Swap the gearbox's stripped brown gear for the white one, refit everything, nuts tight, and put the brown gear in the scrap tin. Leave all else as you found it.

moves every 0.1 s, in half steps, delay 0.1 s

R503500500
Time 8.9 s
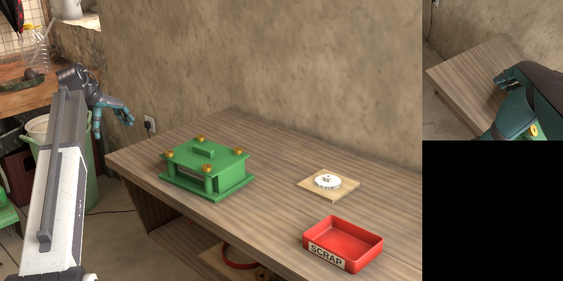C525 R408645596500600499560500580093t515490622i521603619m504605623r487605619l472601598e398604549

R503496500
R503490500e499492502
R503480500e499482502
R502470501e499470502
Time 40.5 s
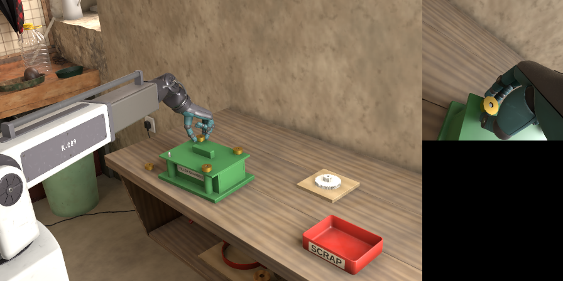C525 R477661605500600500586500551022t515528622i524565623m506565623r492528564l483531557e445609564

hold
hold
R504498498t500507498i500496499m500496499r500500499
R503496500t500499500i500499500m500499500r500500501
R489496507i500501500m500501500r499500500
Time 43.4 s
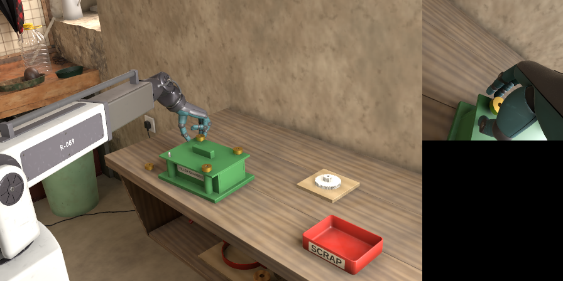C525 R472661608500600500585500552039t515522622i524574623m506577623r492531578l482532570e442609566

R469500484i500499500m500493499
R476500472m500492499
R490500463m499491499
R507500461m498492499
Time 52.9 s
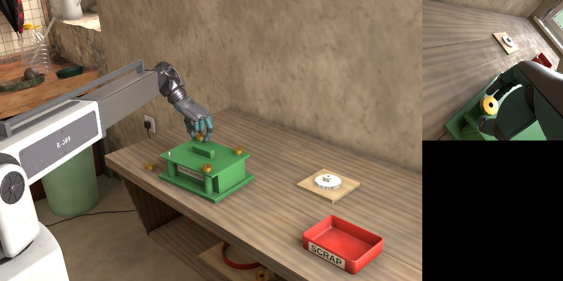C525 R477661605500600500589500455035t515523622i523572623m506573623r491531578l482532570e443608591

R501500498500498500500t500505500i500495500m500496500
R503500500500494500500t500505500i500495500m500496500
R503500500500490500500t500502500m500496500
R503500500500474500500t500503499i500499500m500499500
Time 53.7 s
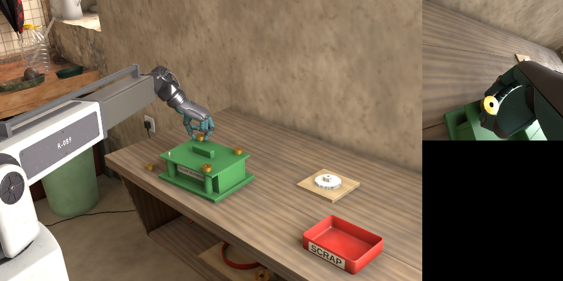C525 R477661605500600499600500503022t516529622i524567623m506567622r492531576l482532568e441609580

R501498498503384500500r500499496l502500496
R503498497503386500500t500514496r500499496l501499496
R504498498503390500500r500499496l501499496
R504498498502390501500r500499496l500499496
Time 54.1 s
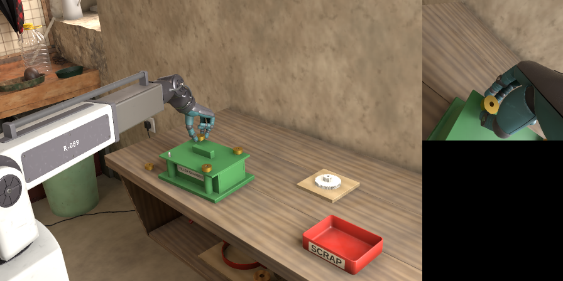C525 R476661605500600499563501578022t516530622i524566623m506567623r492530572l484531562e450608560

R504498498502390501500
R503498500502388501500i498491498r500499496
R503496500502384501500r500499496l500501498
R503496500500384503500
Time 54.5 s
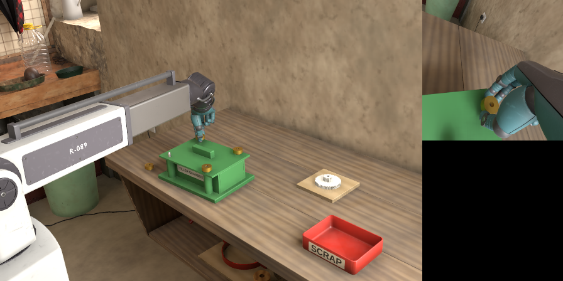C525 R477661605501600499483501599022t516530622i524566623m506567623r492528568l483530559e469608557

R503494500500388503500r500500496
R503482500500424503500
R503470503
R506470515500514503500
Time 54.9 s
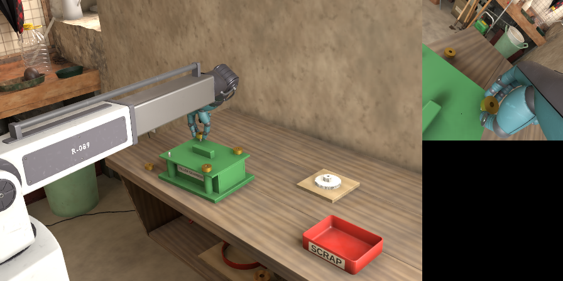C525 R477658605501600500426501567022t515530622i524566623m506567623r492528565l483531557e485607568

R511478533500546503500
R517498551499568502500
R521520568500586500500
R523540572500594500500
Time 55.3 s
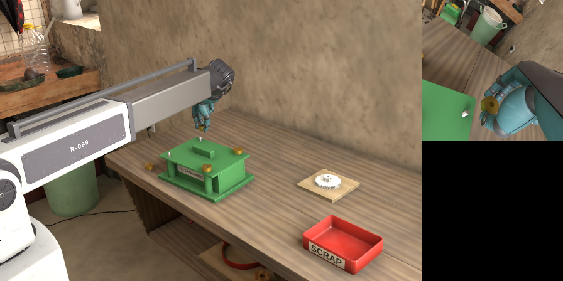C525 R480656614500600499457501590022t515530622i524566623m506567623r492528565l483531557e483604569

R521552568501596498500
R516566555501596498500
R512574542503594500500
R508576525503590497500
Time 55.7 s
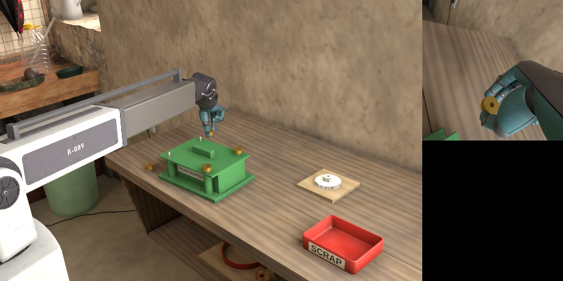C525 R483669627499600499527502596022t515530622i524566623m506567623r492528565l483531557e471613577

R502572513503580497500
R502554504501550498500
R502532501500520497500
R501514498
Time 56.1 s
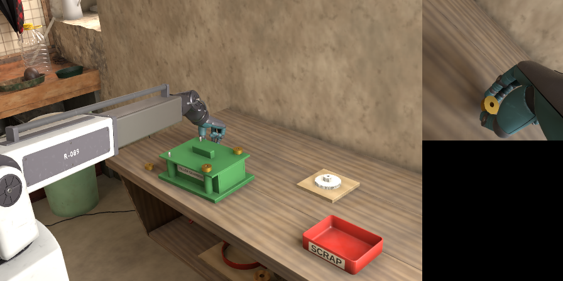C525 R484682630499600500567501574022t515530622i524566623m506567623r492528565l483531557e459627584

R501504498500502500500
hold
hold
Rt501508498i499494499m500495498
R501500498500498500500t500501500i500499500m500499500r500500499
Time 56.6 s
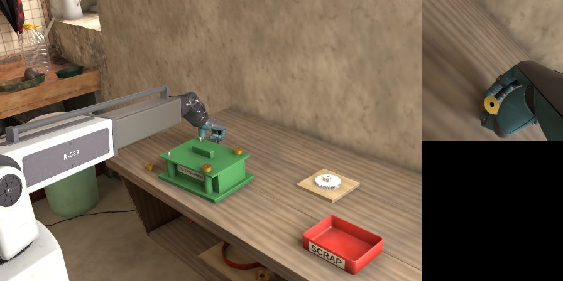C525 R484683630500600500569500572022t515530622i524566623m506567623r492528565l483531557e458628585

Rt500499500i500501500m500501500r500500501
R501498498r499500500
R500480500t500499500i500501500m500501500r500500499
R503454497500504500500t500499500i500501500m500501500r500500499
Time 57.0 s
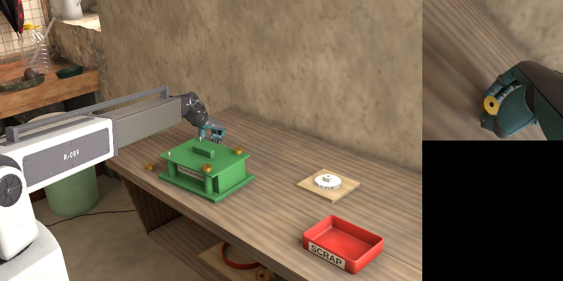C525 R484683630500600500569500573025t515528622i524568623m506568623r492528566l483531557e458628584

R507428485500524500500t500496500i500504500m500504500
R513414469500546500500t500491500i499507500m500508500r500500503l500500502
R525422443500558500500i499507500l499500509
R536440418500562500500r499502507l499500507
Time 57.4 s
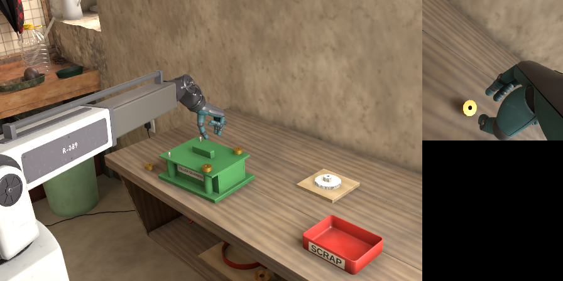C525 R485669626500600500581500559032t515524622i524572623m506572623r492528566l483531557e456616584

R542456404500564500500r499502506l500501509
R544466398497562500500r500501505
R545470397497562500500r500501503l500502506
R545472397497564500500r500501503l500501502
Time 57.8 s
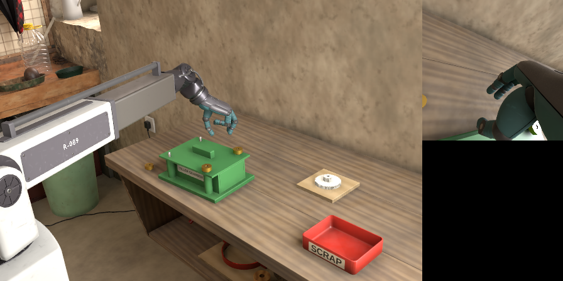C525 R493658607500600501599500517042t515519622i524576623m506576623r492530574l482531566e457606576

R545474397497564500500l500501502
R544478401498560499500r500501502l500500502
R534498419498550499500
R525518443499538502500
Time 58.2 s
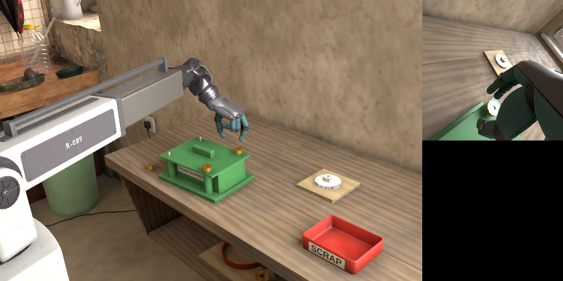C525 R503653585500600501596500470043t515519622i524576623m506576623r492531577l482532569e463602567

R515524470499522502500
R506520490497508500500
hold
hold
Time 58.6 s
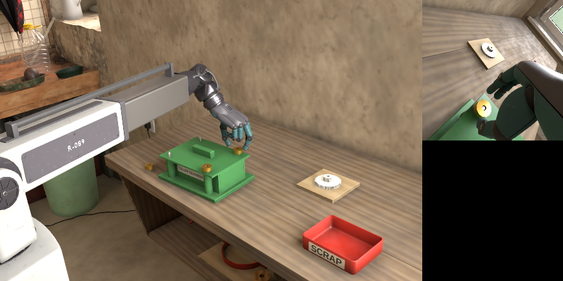C525 R506657577500600500589500454043t515519622i524576623m506576623r492531578l482532570e467605565

hold
R502518501t500504500i500496500m501496500
R503532503t500507500i500492500m501493500
R502524501t500510500i500489500m500490500
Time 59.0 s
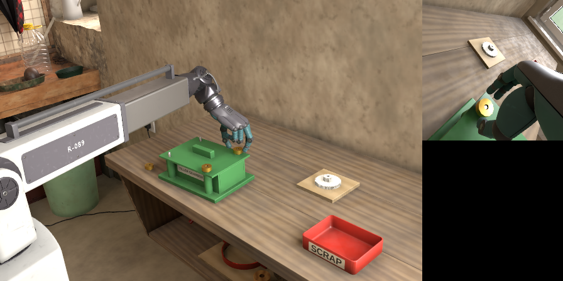C525 R506659578500600500589500454039t515520622i524574623m506575623r492531578l482532570e467606565

Rt500507500i500494500m500495500
Ri500495500m500494500
Rt500500499m500499500
R503500500t500506498i500494499m500497499r500499498l501500499
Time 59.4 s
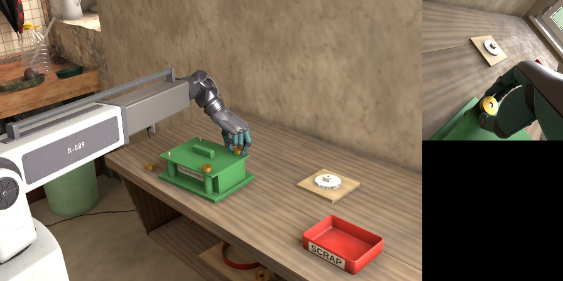C525 R506661578500600500589500454025t515527622i524567623m506567623r492531578l482532570e467609566

R502500501500498500500t501512496i499492498m500495497r500499496l502500497
R502500501500484500500t501515495i499491498m500493497l502499496
R500500500500464500500r500499496l502499496
R501498498502436501500t502514496i499491498r500499496l502499496
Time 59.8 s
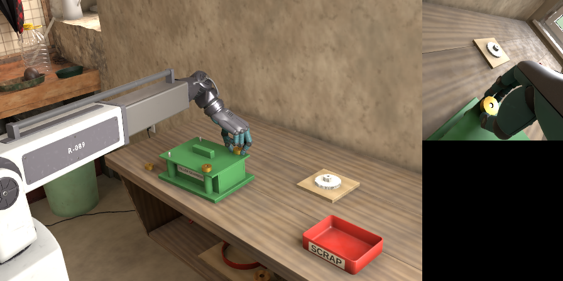C525 R506662578500600499592500462022t515528621i524565623m506566622r492531575l483531567e467609565

R501498498502412501500i498490498r500499496l501499496
R501498498501402498500r500499496l501499496
R501498498501400498500r500499496l501499496
R500500500500398500500r500499496l501500497
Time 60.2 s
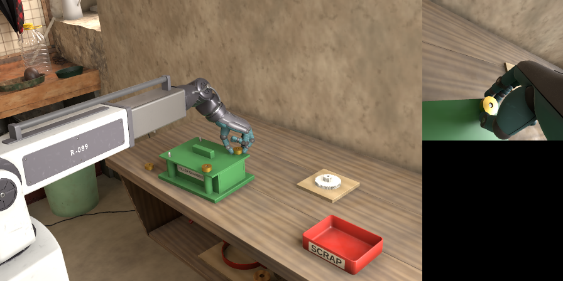C525 R506662578500600499599500517022t516528622i524565623m507565622r492530572l483530563e466609549

R501498498503406500500r500499496
R501498498503442500500r500499496l500501499
hold
R501498498502496501500t500514496r500500496l500501499
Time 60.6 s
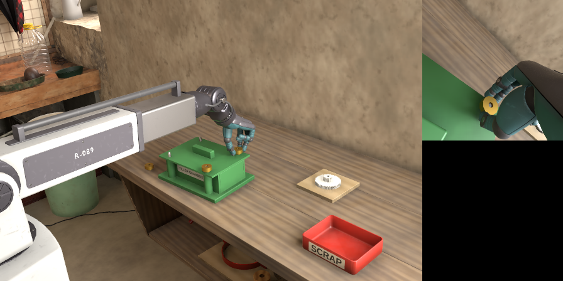C525 R506662578501600500569500572022t516528622i524566623m507565622r492528567l484530559e474609536

hold
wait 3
R502498501t500507498i499495499m500497499l500500499
R499498502t500500499i499500500m500501500r500500501l500500501
R485498503t500499500i500501500r500500501l500500501
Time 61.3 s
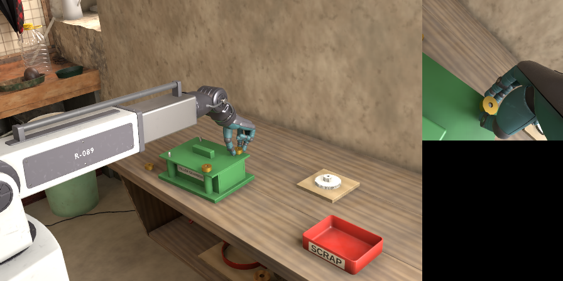C525 R506662578500600500568500573022t516528622i524566623m507565622r492528565l483531557e474609535

R469500505i500501500m500501500r500500501l500500501
R464500506t500499500m500499499r500500499
R463500503t500498500i500501500r500500499
R467502490t500495500i500505500m500496498r499500500
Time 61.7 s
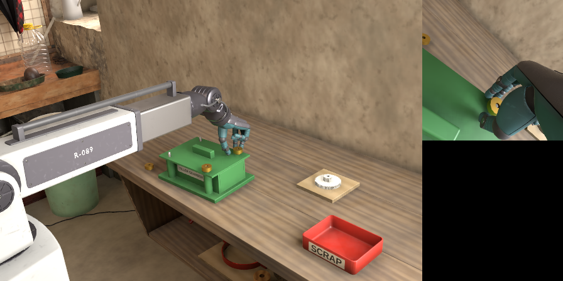C525 R501661579500600500569499573029t516527622i524567623m507575624r493528566l483531558e470609536

R472502474i500507500m500497498r500500503l500500505
R484500466t499496500i500505500m499497498r499502506l500500504
R500500463r499502507l500501509
R516502466r499502506l500501505
